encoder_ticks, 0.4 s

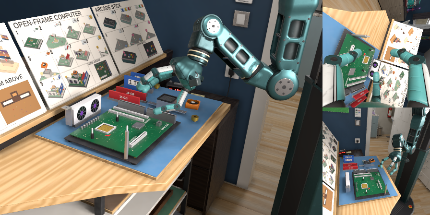R joints 3 -8 137 26 -111 24, 441 51 191, 82 13 -56, 55 -46 70, 79, tips 0 -48 152, 41 24 153, -41 24 153. Torso joints 776. Base. Camera 478 946 563, -8 -91 -41, -100 5 7
2080,1955,3611,2338,785,2318,79,0,-48,152,41,24,153,-41,24,153,776,0,0,2048

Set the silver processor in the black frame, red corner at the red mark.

2163,1939,3593,2215,780,2044,80,0,-49,152,42,25,153,-42,25,153,776,0,0,2048
